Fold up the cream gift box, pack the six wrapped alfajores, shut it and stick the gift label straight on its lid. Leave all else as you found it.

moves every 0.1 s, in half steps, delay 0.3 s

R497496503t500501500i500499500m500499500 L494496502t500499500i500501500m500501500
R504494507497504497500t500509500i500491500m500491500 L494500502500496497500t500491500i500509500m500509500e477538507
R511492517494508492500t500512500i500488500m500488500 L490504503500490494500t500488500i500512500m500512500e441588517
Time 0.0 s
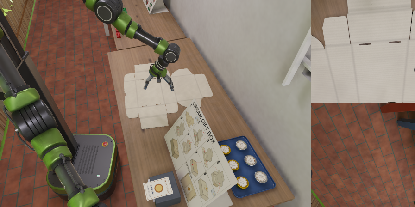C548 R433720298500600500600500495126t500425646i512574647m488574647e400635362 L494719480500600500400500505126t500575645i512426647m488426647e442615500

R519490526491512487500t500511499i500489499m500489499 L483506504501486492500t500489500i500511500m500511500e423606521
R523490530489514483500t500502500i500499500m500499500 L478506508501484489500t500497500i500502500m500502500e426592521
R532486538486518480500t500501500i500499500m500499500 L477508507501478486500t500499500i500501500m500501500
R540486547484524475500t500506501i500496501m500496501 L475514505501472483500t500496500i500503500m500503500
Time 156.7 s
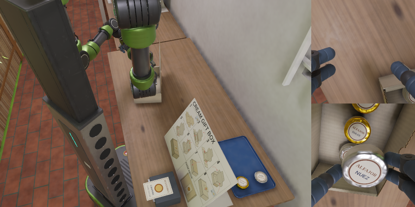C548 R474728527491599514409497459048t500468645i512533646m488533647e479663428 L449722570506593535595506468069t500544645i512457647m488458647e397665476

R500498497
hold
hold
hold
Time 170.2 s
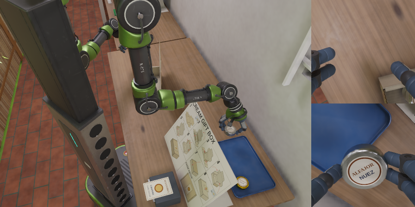C548 R579732418498600497413499549048t500468645i512533647m488533647e483665408 L449722570506593535595506468069t500544645i512457647m488458647e397665476

R430508615495478510500
R426510613495480510500
R418510607495480510500
R407510598495482507500
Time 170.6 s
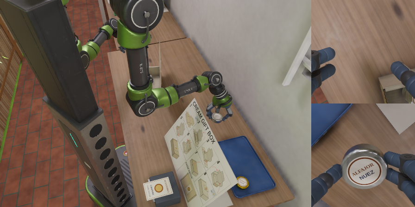C548 R566732438495600494407497537048t500468645i512533647m488533647e478665406 L449722570506593535595506468069t500544645i512457647m488458647e397665476

R394508580498482504500
R382504559503484500500
R373496532509484498500
R367490511515486495500
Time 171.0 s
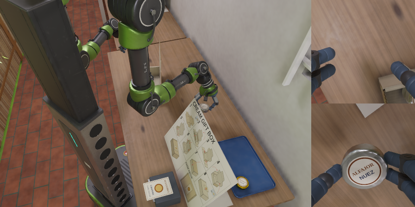C548 R552734456492599489403495526048t500468645i512533647m488533647e480665406 L449722570506593535595506468069t500544645i512457647m488458647e397665476

R366484496519488497500
R366480488521492500500
R366478488522494505500
R367478490522494510500
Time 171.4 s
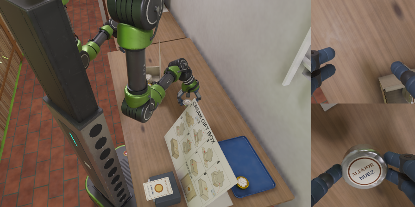C548 R528733463496600495401497515048t500468645i512533647m488533647e474663392 L449722570506593535595506468069t500544645i512457647m488458647e397665476

R367480495520496514500
R368482499517498517500
R369486512510498518500
R372492528506500519500
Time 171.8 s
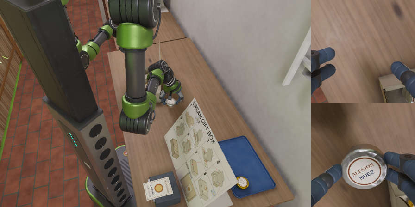C548 R507729462494600506401493511048t500468645i512533647m488533647e475660379 L449722570506593535595506468069t500544645i512457647m488458647e397665476

R381496552500500516500
R395500577496502511500
R415500601494502502500
R435502618493500498500
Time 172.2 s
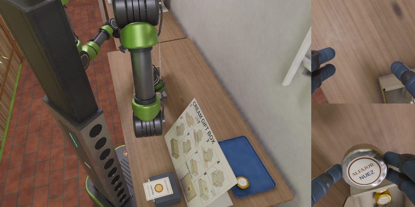C548 R485727465485598512402484510048t500468645i512533647m488533647e485659374 L449721570506593535595506468069t500544645i512457647m488458647e397665476

R456502627494500492500
R475504631495500491500
R495504633497498487500
R511504633498498486500
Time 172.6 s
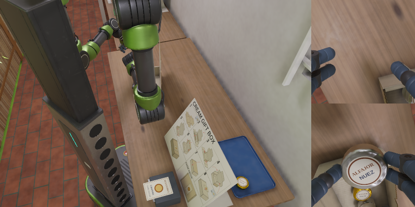C548 R471727483484598509402483511048t500468645i512533647m488533647e486664393 L449722570506593535595506468069t500544645i512457647m488458647e397665476

R524500630499496483500
R532496627499496480500
R532494602499496483500
R519494560
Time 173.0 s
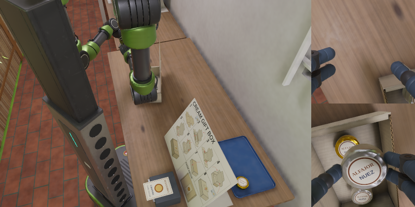C548 R471729506492599506401491511048t500468645i512533647m488533647e480665418 L449722570506593535595506468069t500544645i512457647m488458647e397665476

hold
hold
R502498496
hold
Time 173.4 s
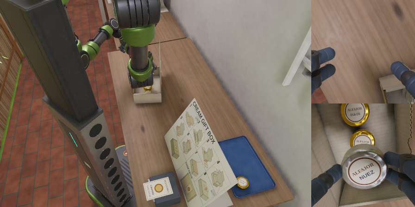C548 R476728522500600504400500509048t500468645i512533647m488533647e476660437 L449722570506593535595506468069t500544645i512457647m488458647e397665476

R502520499
R502558499502500499500
R500590497
R500604494503500500500
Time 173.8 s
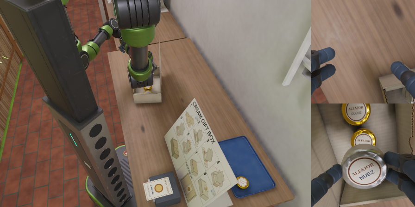C548 R476728522500600505400500509048t500468645i512533647m488533647e476660437 L449722570506593535595506468069t500544645i512457647m488458647e397665475

R500592494
R500570494
R500542497
R500520497
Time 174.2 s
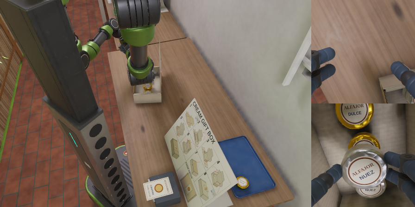C548 R477743522501600505400500509048t500468645i512533647m488533647e475659440 L449722570506593535595506468069t500544645i512457647m488458647e397665476

hold
hold
hold
hold
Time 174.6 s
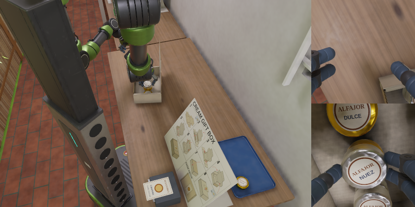C548 R477751522500600506400500509048t500468645i512533647m488533647e475658444 L449722570506593535595506468069t500544645i512457647m488458647e397665476

R500500497
R502500496
hold
R502500496
hold
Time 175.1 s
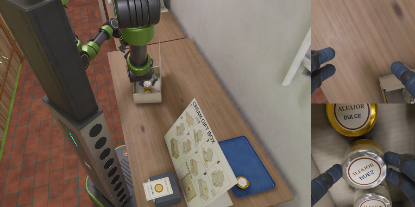C548 R477751522500600506400500509048t500468645i512533647m488533647e475658444 L449722570506593535595506468069t500544645i512457647m488458647e397665476

hold
Rt500505499i500495499m500495499
Rt500499500i500499500m500499500
Rt500499500i500502500m500502500
Rt500498500i500503500m500503500
Rt500497500i500504500m500504500
Rt500492500i500507500m500507500
hold
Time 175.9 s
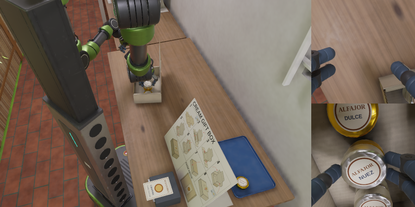C548 R477751522500600506400500509052t500465645i512535647m488535647e475658444 L449722570506593535595506468069t500544645i512457647m488458647e397665476

hold
hold
hold
hold
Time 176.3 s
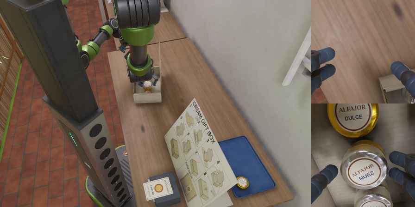C548 R477751522500600506400500509065t500459645i512541647m488541647e475658444 L449722570506593535595506468069t500544645i512457647m488458647e397665476

hold
R502472499
R500428497
R499392490
R494380474501504502500
R486402446503512503500
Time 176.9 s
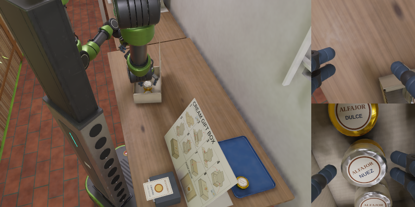C548 R477749522500600506400500509067t500458645i512542647m488541647e475658443 L449722570506593535595506468069t500544645i512457647m488458647e397665476

R477444409502520506500
R477480380504526507500
R484498364504528507500
R498500359504528507500
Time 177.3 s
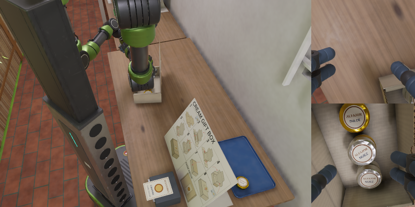C548 R475730517499600507401499512067t500458645i512542647m488542647e477661433 L449722570506593535595506468069t500544645i512457647m488458647e397665476

R512498361504528507500
R529498365502528506500
R544498370502528506500
R560498376501528504500
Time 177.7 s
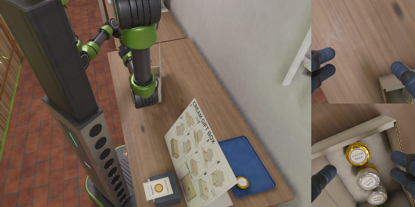C548 R473729494497599511404494528067t500458645i512542647m488542647e481665414 L449722570506593535595506468069t500544645i512457647m488458647e397665476

R576496385500530503500
R590500399496530501500
R603504417493530498500
R614512437489528496500
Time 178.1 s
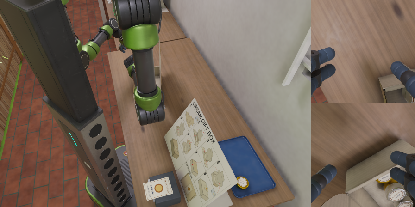C548 R480729472495599513411490544067t500458645i512542647m488542647e486664392 L449722570506593535595506468069t500544645i512457647m488458647e397665476

R623518456485528495500
R629524469482528494500
R632528482482528497500
R634530491480528498500
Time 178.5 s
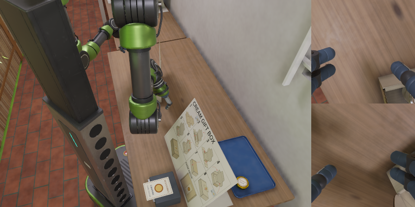C548 R501730457498600508421493561067t500458645i512542647m488542647e479660379 L449721570506593535595506468069t500544645i512457647m488458647e397665476

R636530499482530500500
R637526504484530503500
R639520502487530503500
R640512494488530505500
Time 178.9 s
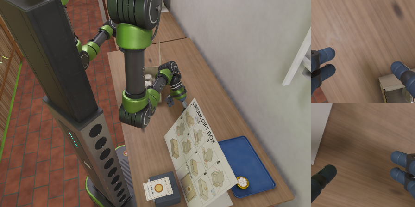C548 R521735454498600499432499573067t500458645i512542647m488542647e474663388 L449722570506593535595506468069t500544645i512457647m488458647e397665476

R638504480491532505500
R628496456495532504500
R616488433500534503500
R598486408501532502500
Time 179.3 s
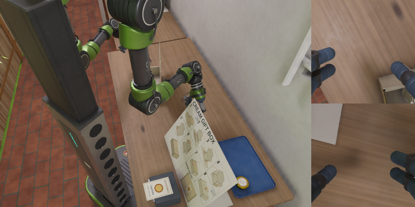C548 R548739453492599492448503586067t500458645i512542647m488542647e485665411 L449722570506593535595506468069t500544645i512457647m488458647e397665476

R580484390503532500500
R562486379503530497500
R548488372503530495500
R540492368502528493500
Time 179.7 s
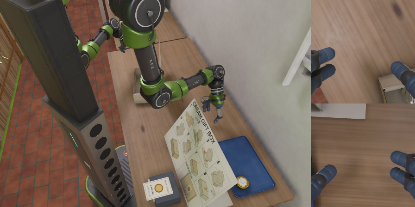C548 R564737441489599495464501593067t500458645i512542647m488542647e492664415 L449722570506593535595506468069t500544645i512457647m488458647e397665476

R535494365501528492500
R532498365501528492500
R529500365499530493500
R529500365499530493500
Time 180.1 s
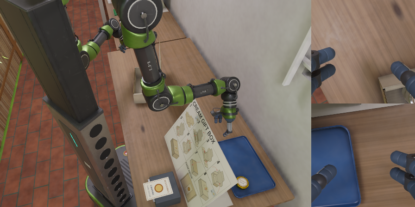C548 R572736419490600499482499598067t500458645i512542647m488542647e493664412 L449722570506593535595506468069t500544645i512457647m488458647e397665476

R529500365498530494500
R528498363496530495500
R531498363496530498500
R528496363497530500500
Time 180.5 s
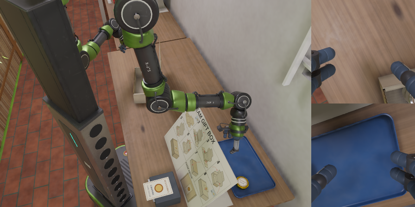C548 R577736396495600502500498600067t500458645i512542647m488542647e494664409 L449722570506593535595506468069t500544645i512457647m488458647e397665476

R528492363497530500500
R519492387498526501500
R511494430
hold
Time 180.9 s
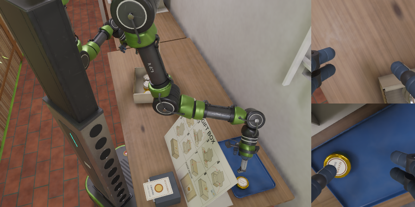C548 R581736372496600502518499598067t500458645i512542647m488542647e502663405 L449722570506593535595506468069t500544645i512457647m488458647e397665476

hold
hold
R498496501499500498500
hold
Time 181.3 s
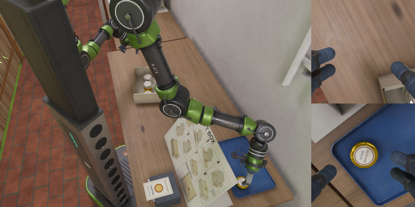C548 R583735360495600502527500596067t500458645i512542647m488542647e510661400 L449721570506593535595506468069t500544645i512457647m488458647e397665476

hold
R506536498
R515574495
R513592497
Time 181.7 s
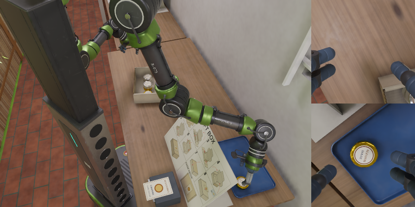C548 R583735360496600501527500596067t500458645i512542647m488542647e510661400 L449722570506593535595506468069t500544645i512457647m488458647e397665476

R509586498
R502570499500500500500
R499554498
R497532500
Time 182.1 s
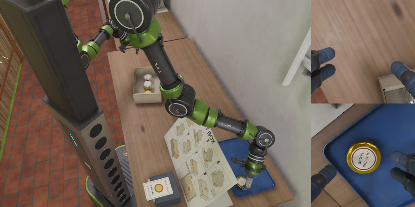C548 R586747360495600501527500596067t500458645i512542647m488542647e515659398 L449722570506593535595506468069t500544645i512457647m488458647e397665476

hold
hold
R497498500
hold
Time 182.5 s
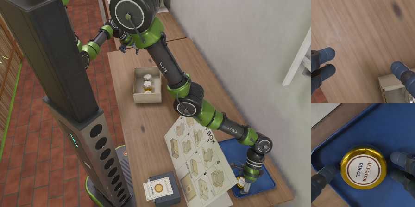C548 R586756360495600501527500596067t500458645i512542647m488542647e523655396 L449721570506593535595506468069t500544645i512457647m488458647e397665476

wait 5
Rt500509501i500492500m500492500
Rt500511501i500488500m500488500
Rt500502500i500499500m500499500
Rt500506499i500495499m500495499
Rt500510497i500493498m500493498
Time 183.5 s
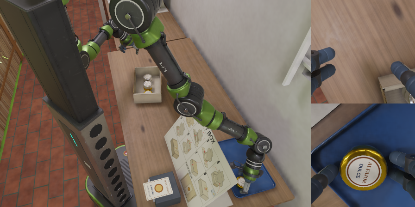C548 R586756360495600501527500596054t500464646i512536647m488536647e523655396 L449722570506593535595506468069t500544645i512457647m488458647e397665476

Rt500513497i500490498m500490498
hold
Ri500491499m500490499
R497474500
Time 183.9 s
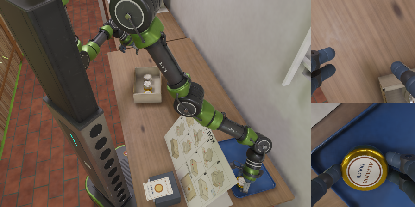C548 R586756360495600501527500596049t500467645i512534646m488534646e523655396 L449722570506593535595506468069t500544645i512457647m488458647e397665476

R497434500
R494406518500496500500
R488402547500490503500
R481420582500482506500
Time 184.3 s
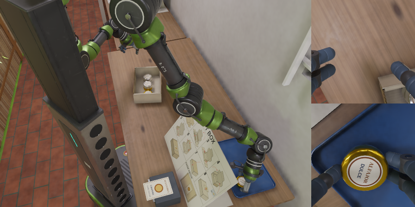C548 R586754360495600501527500596049t500468645i512533646m488534647e522656397 L449721570506593535595506468069t500544645i512457647m488458647e397665476

R476444610501474507500
R470464625501470507500
R465476632501468507500
R461480633500468506500
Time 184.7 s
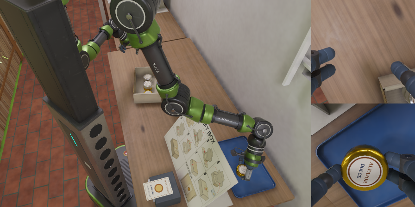C548 R584739369494600500520501598049t500467645i512533646m488534647e511660402 L449721570506593535595506468069t500544645i512457647m488458647e397665476

R460484634500468506500
R457490634501468504500
R455494635501466504500
R455500635500466503500
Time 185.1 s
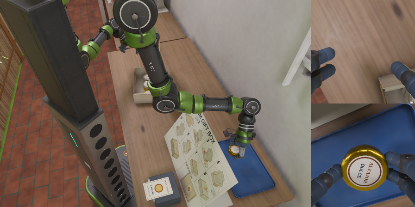C548 R579735392490599498501502600049t500467645i512533647m488534647e501663408 L449722570506593535595506468069t500544645i512457647m488458647e397665476

R458502636498466504500
R457506634498468504500
R454508634498468504500
R447510629498468504500
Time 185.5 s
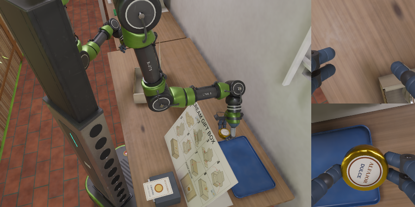C548 R572734415489599495481503598049t500467645i512533647m488534647e494664411 L449722570506593535595506468069t500544645i512457647m488458647e397665476

R435510624498468504500
R418508610498466504500
R398502590500466500500
R380496563503466497500
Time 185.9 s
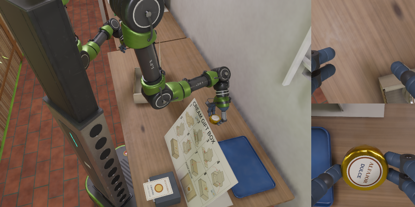C548 R565735438488599490462505592049t500467645i512533647m488534647e493664414 L449722570506593535595506468069t500544645i512457647m488458647e397665476

R367490538507466496500
R361482516510466497500
R359476502513468497500
R361472495516468497500
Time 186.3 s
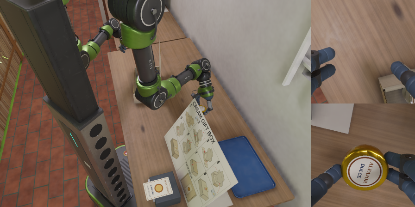C548 R548735453491599487444506583049t500468645i512533647m488534647e487665413 L449722570506593535595506468069t500544645i512457647m488458647e397665476

R361470495518470500500
R364468501520470502500
R364470511520470504500
R368476524520468504500
